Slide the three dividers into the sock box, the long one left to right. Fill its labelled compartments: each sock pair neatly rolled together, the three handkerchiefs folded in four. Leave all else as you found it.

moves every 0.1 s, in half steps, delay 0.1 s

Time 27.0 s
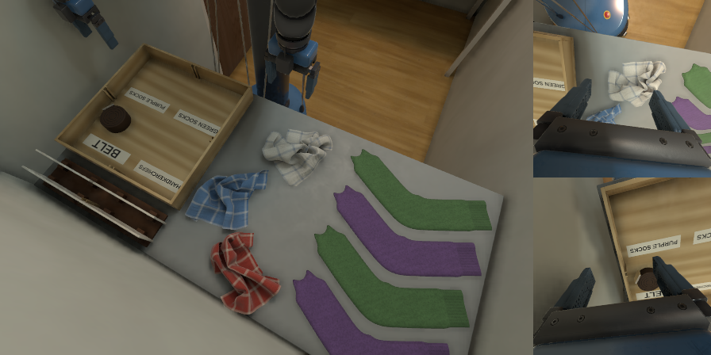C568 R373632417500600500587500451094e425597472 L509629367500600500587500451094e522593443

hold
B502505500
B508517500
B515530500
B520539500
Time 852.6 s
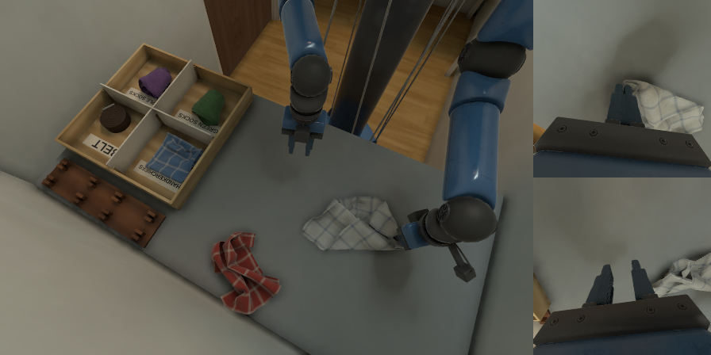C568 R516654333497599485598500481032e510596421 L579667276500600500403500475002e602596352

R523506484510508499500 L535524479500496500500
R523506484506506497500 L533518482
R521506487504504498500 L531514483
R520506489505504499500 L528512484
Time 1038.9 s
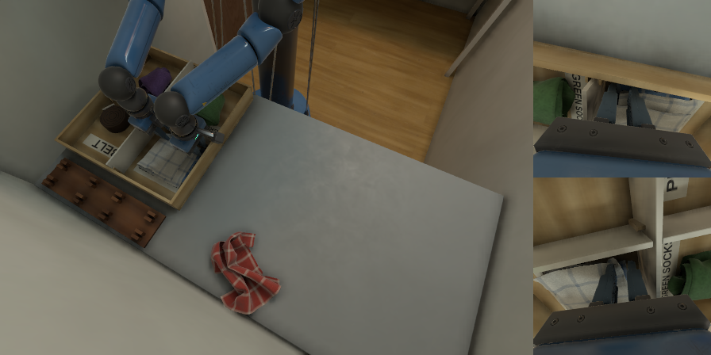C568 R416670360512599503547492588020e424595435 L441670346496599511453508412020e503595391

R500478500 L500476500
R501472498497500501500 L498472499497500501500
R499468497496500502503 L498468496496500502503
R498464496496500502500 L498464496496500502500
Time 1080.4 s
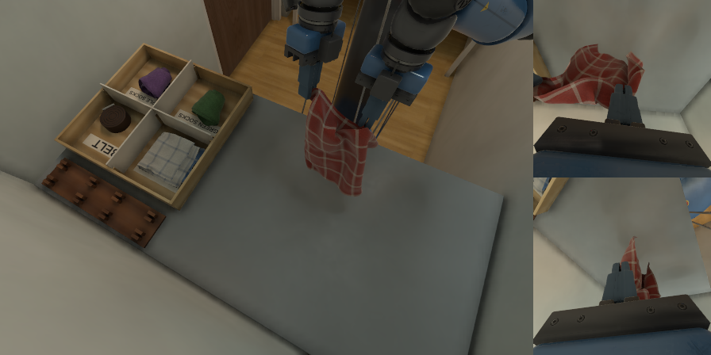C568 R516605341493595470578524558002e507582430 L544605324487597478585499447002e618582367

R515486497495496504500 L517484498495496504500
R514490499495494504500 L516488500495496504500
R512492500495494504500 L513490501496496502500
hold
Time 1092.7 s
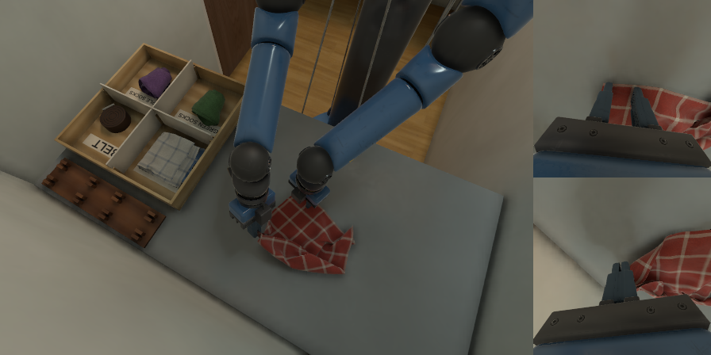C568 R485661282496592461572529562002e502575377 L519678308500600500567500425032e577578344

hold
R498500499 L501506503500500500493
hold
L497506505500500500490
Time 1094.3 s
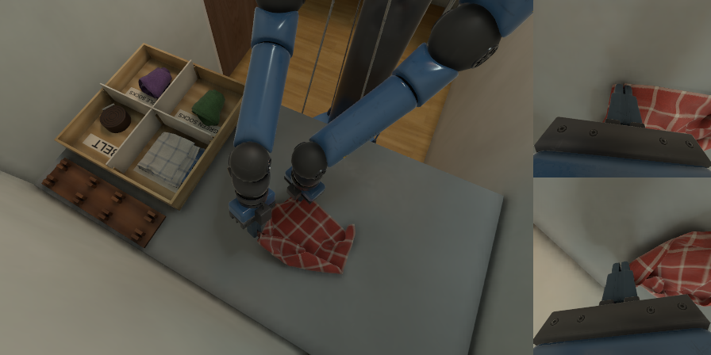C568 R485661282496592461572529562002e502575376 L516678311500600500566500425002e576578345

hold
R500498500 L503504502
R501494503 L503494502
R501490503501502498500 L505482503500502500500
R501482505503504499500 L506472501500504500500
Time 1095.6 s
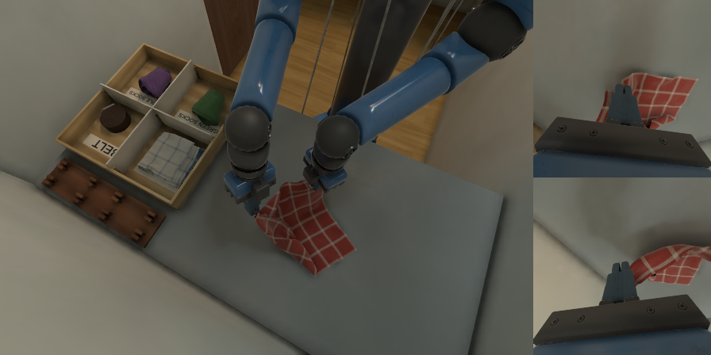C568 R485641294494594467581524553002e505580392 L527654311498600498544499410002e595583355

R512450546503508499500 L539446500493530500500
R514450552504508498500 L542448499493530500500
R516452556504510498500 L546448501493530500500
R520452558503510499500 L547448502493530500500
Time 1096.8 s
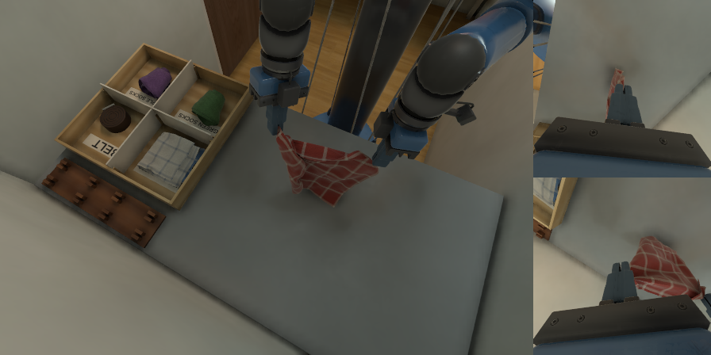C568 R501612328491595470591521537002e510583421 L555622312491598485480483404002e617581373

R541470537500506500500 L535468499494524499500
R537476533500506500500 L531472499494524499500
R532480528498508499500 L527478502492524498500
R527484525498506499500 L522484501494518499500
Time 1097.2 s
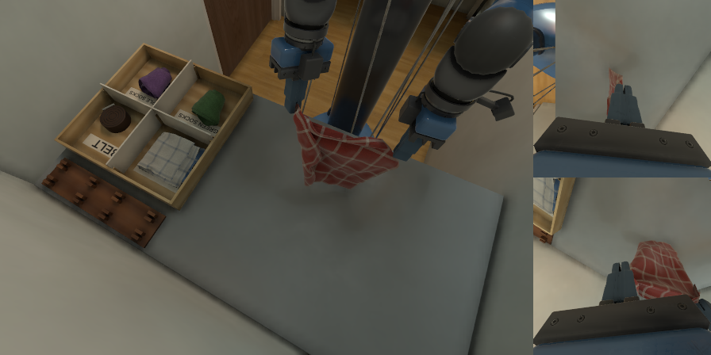C568 R509606336489595470592521532002e509583426 L562616312489598481462478410002e621580379

R524488523497504501500 L520486502497512498500
R520490521 L515488502497508498500
R519490518498502499500 L514490504497508498500
R517494514498504499500 L512492503498508499500
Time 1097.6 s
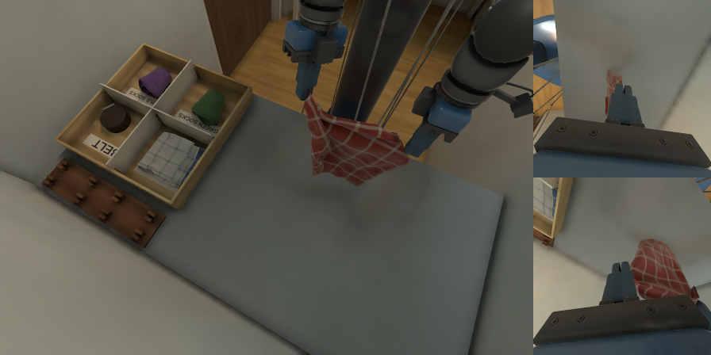C568 R514604340488594468593522530002e507582430 L566613312488597479455476414002e622579383

R514496512 L509494501498508499500
L504498500
L502500501
hold
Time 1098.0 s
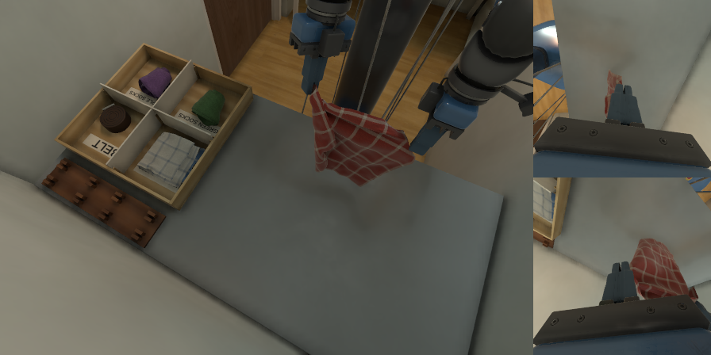C568 R516603342488594468593522528002e506582431 L567612313488597479452476416002e623578384

hold
hold
hold
hold
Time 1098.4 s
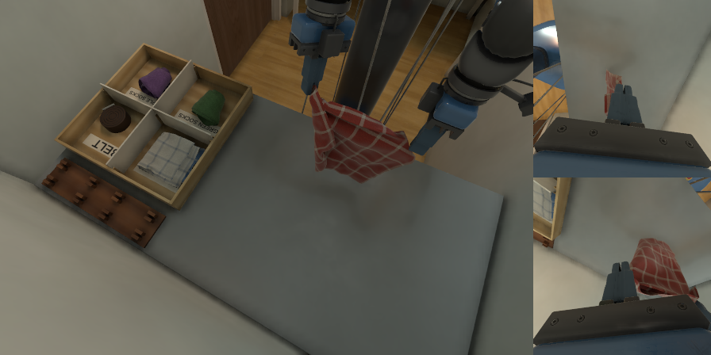C568 R516603342488594468593522528002e506582431 L567612313488597479452476416002e623578384

hold
hold
hold
hold
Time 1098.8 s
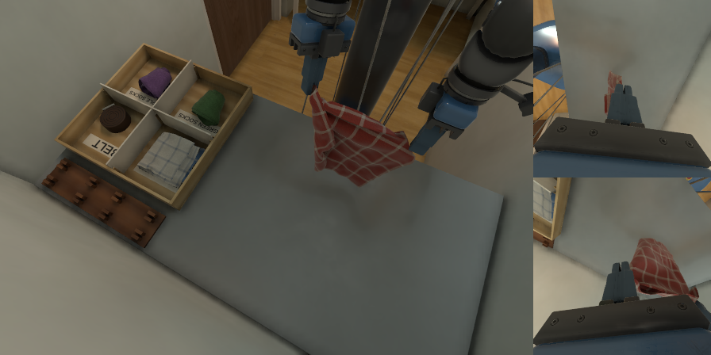C568 R516603342488594468593522528002e506582431 L567612313488597479452476416002e623578384

hold
hold
hold
hold
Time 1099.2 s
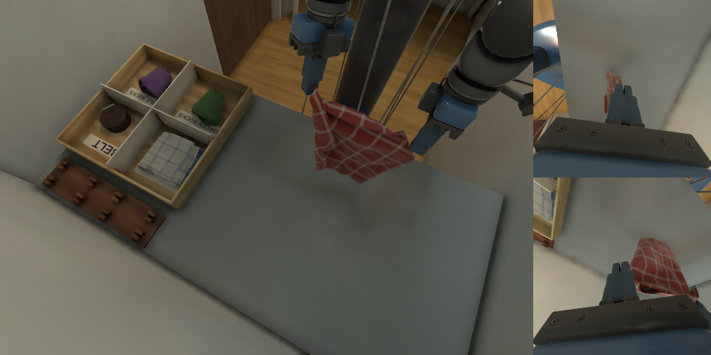C568 R516603342488594468593522528002e506582431 L567612313488597479452476416002e623578384

hold
hold
hold
R500498500499516497500
R500498500498532492500
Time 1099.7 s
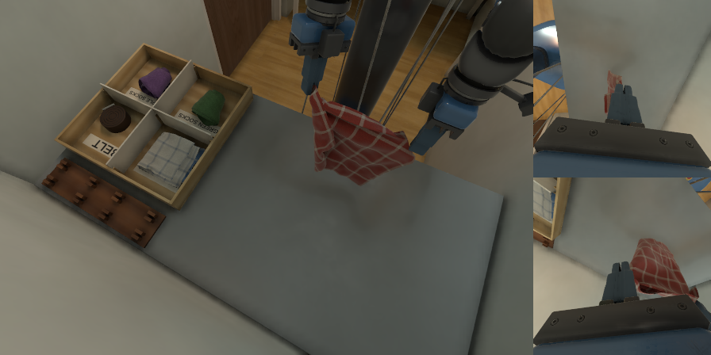C568 R516603342488594468594521527002e506582430 L567612313488597479452476416002e623578384

R499500502499536490500
R499500502499536490500
R497500501498536492500
R498500499496534491500
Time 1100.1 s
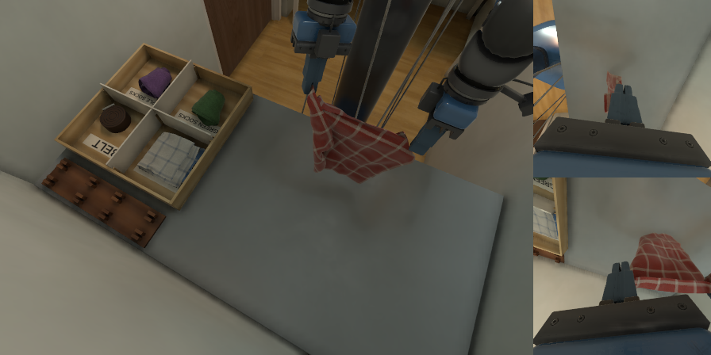C568 R516603342486594470599515500002e506582429 L567612313488597479452476416002e623578384

R500498500496534491500
R499498502499536490500
R499500502499536490500
R499500502498536492500
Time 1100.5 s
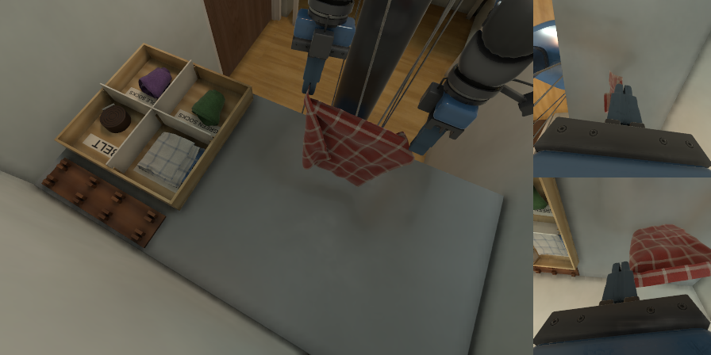C568 R515603342485595472596507473002e507582428 L567612313488597479452476416002e623578384

R499500502498536492500
R499500502499534490500
R500498500496534491500
R498498499493536492500
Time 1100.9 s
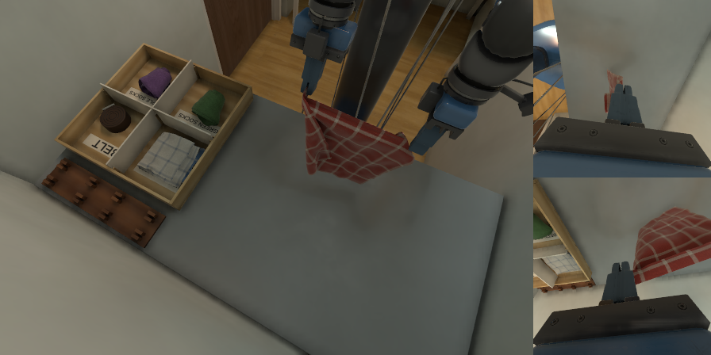C568 R516603342485596475586500449002e507583426 L567612313488597479452476416002e623578384

R497500501493536492500
R499500502496534491500
R500498500496534491500
R498498499495534493500
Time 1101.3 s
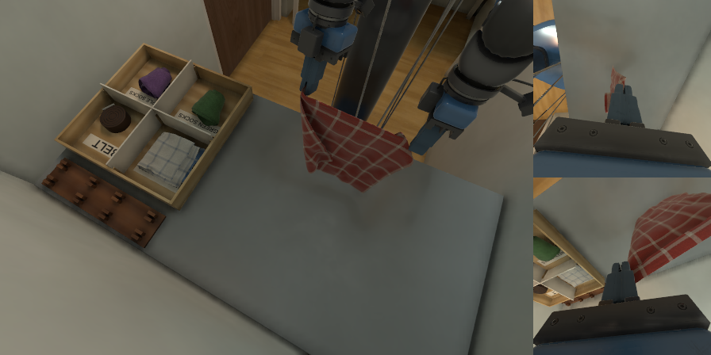C568 R516603342485596475569492428003e507583426 L567612313488597479452476416002e623578384

R497500501493534492500
R499500502493534492500
R499498502495536493500
R497498501496536491500
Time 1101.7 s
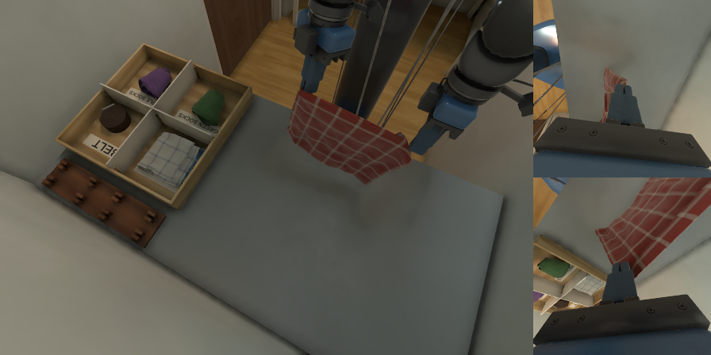C568 R516603342485596475548485414002e507583426 L567612313488597479452476416002e623578384

R497498501496534491500
R497500501495536493500
R496500502495536493500
R495498501495534493500
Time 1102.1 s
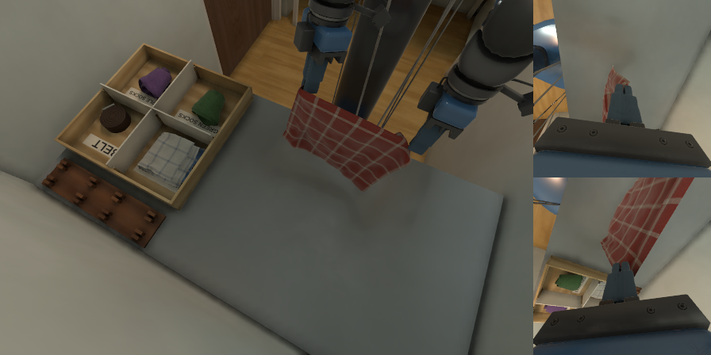C568 R516603342486596475523479405002e507583426 L566612313487597479452476416002e623578384

R495498501497522498500
L505502499499500497500
hold
hold
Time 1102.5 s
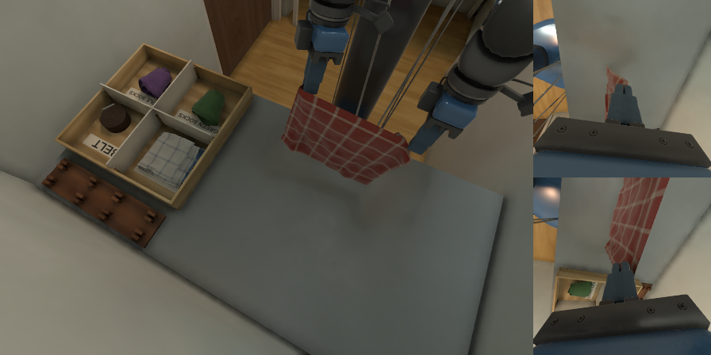C568 R516603342486596475510476403002e507583426 L566612313487597480451476416002e623578384

hold
hold
hold
hold
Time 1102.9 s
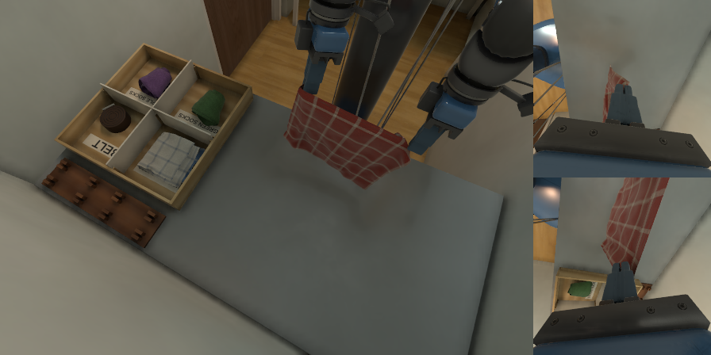C568 R516603342486596475510476403002e507583426 L566612313487597480451476416002e623578384

hold
hold
hold
hold
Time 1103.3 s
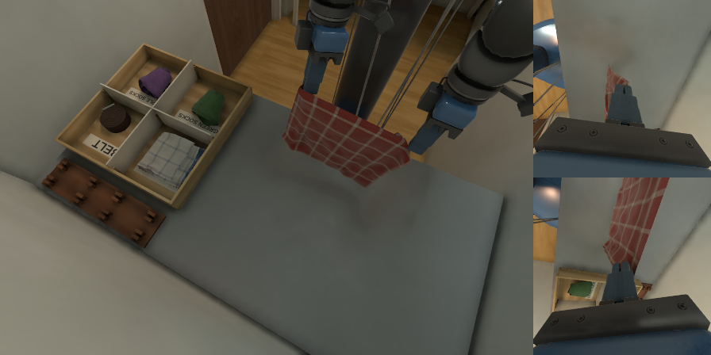C568 R516603342486596475510476403002e507583426 L566612313487597480451476416002e623578384

hold
hold
hold
hold
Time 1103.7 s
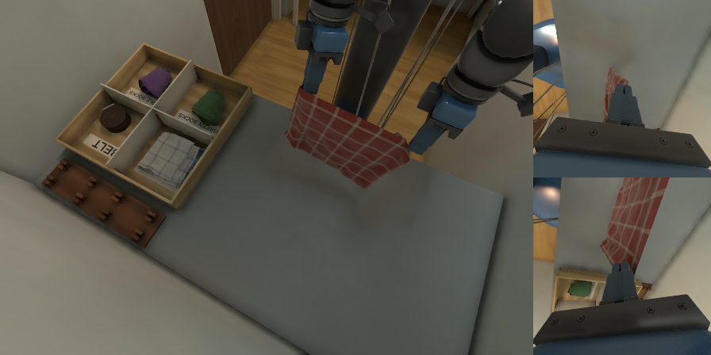C568 R516603342486596475510476403002e507583426 L566612313487597480451476416002e623578384

hold
hold
hold
hold
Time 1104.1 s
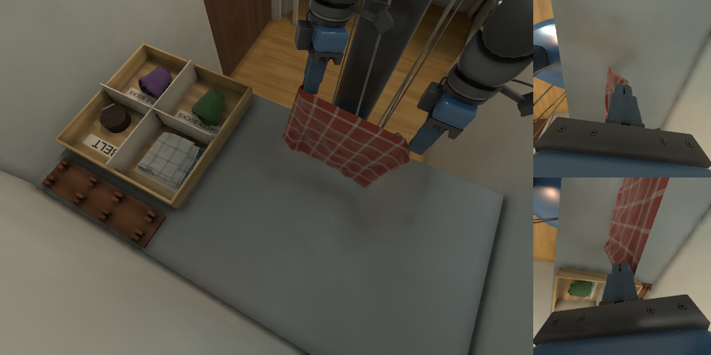C568 R516603342486596475510476403002e507583426 L566612313487597480451476416002e623578384

hold
hold
hold
hold
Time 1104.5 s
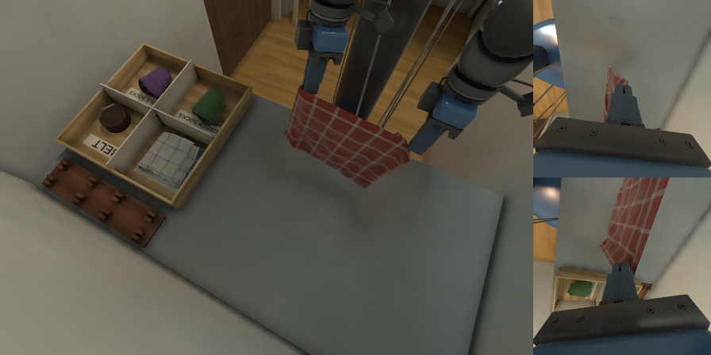C568 R516603342486596475510476403002e507583426 L566612313487597480451476416002e623578384

hold
hold
hold
R496506502502502501500
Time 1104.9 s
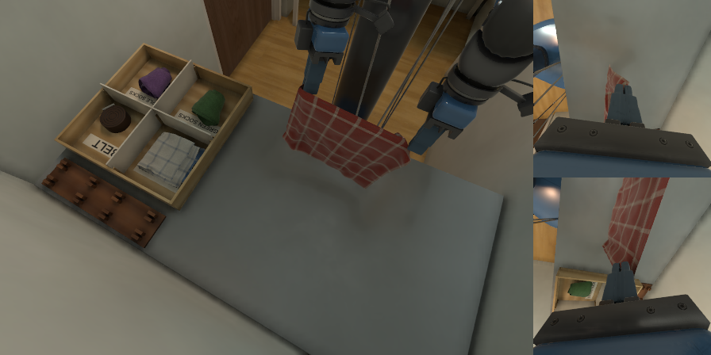C568 R516603342486596475510476403002e507583426 L566612313487597480451476416002e623578384

R499514502 L504504498
R498518499503502502500 L502506497500500496500
R498518499504502500500 L502508497
R498518499 L500510496
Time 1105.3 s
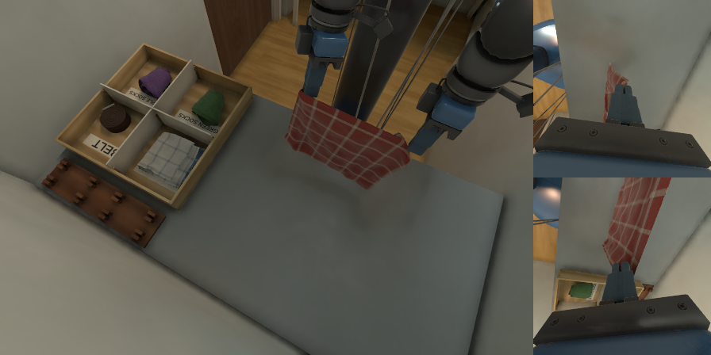C568 R517606341486596476510478403002e507583426 L566613313488597480451477416002e622579383

R498518499503500499500 L500512496502500497500
R497518498503500499500 L499512495
R494520494503500499500 L498516492502498497500
R493520492505500499500 L497520489503498495500
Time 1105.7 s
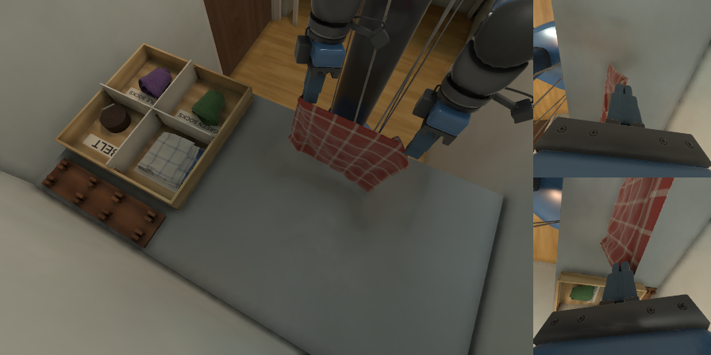C568 R516611341487597479509480403002e508583426 L566616312489598481451478416002e621579382

R491520488505500499500 L495522488505500496500
R487524483505500499500 L492526482505500496500
R485528478506498497500 L489528475507500495500
R480528470507500495500 L485528470507500495500
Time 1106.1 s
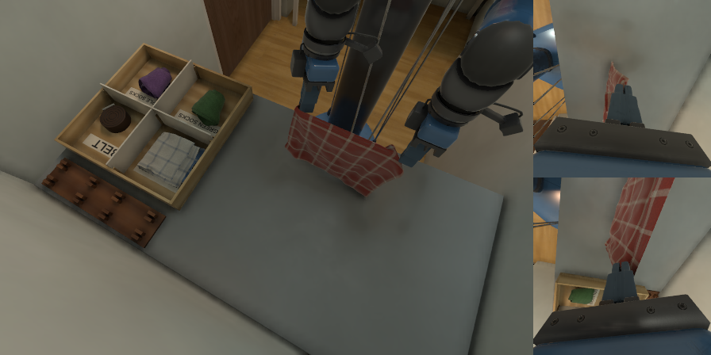C568 R515616338489598483508483402002e509583422 L564621309492599485450483415002e617581377

R477530468509500496500 L482530467507500495500
R478530466 L481530466505500496500
R478530466505500499500 L482530464505500496500
R478528466 L483530465
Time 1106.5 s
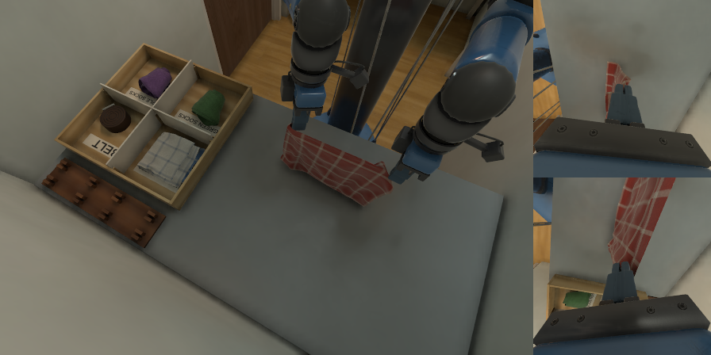C568 R510622330492599488508488401002e510583414 L560627301495599490450489414002e610583369

R476528465503500499500 L482528467504500498500
R478528466503498499500 L482528467504500498500
R478526466505500499500 L482526464502500497500
R478524466 L482526464502500497500
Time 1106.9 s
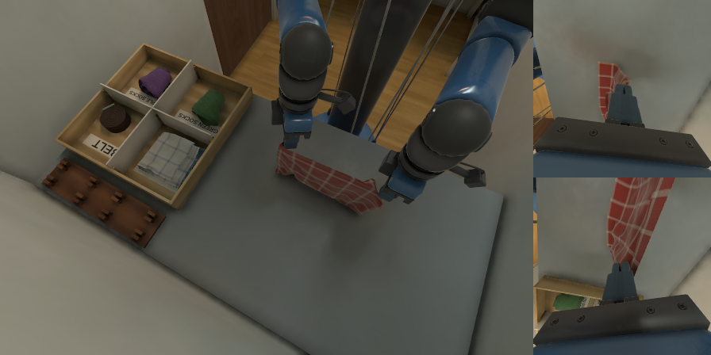C568 R506629323494599491508491401002e510583406 L556634294497600494450493414002e604583361

R478524466503500499500 L482526467502500497500
R478524466503498499500 L484524468504500498500
R479522469503498499500 L484522468
R479522469503500499500 L484522468501500498500
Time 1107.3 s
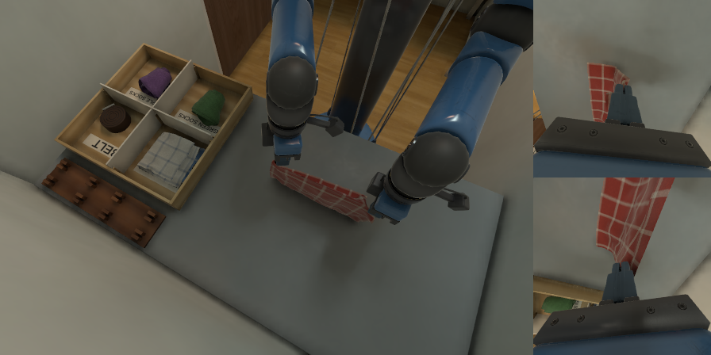C568 R502634315496600493508494401002e509582398 L551639287498600496450496414002e598583353

R480522467503500499500 L484522468502500497500
R479520469503500499500 L484520468502500497500
R479520469503500499500 L484520468502500497500
R480518470503500499500 L486520469504500498500
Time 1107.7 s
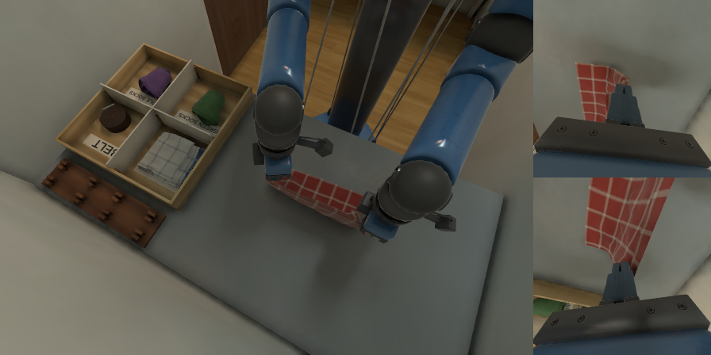C568 R497639308497600496508496400002e507580389 L548644280500600498449498414002e593582346

R481516473503500499500 L487516471
R487510483 L492508482
hold
L502500501
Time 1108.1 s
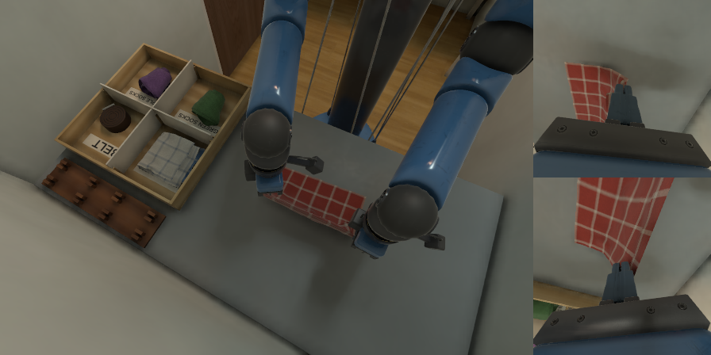C568 R495642303498600497507498400002e506578384 L545647275500600500450500414002e590580341

hold
hold
hold
hold
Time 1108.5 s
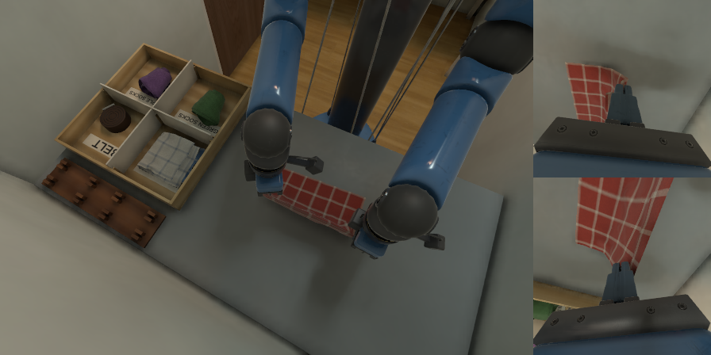C568 R495642304498600497507497400002e506578384 L545647276500600500450500414002e590580341

R500512500502494501500 L502506501501496498500
R504524500503488499500 L503512506501494498500
R504526500504486498500 L503516511500492500500
R503524502504486498500 L502518513500492500500
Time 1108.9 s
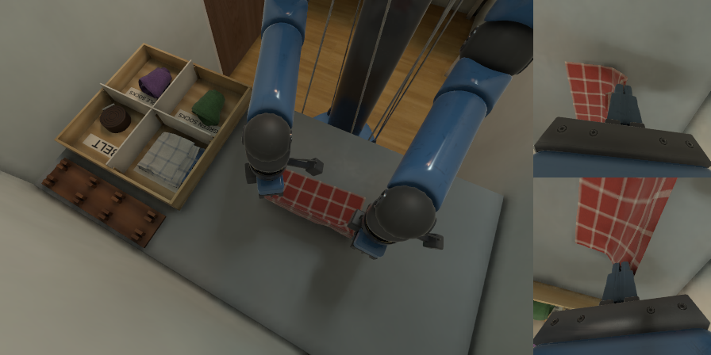C568 R495645303499600499513499401002e506578383 L545649276501600500452501412002e590581342

R505524507501480498500 L504518516500494500500
R506524513499474497500 L508520518500494500500
R508524518498474496500 L509524521500492500500
R509520521498474496500 L509526524500494500500
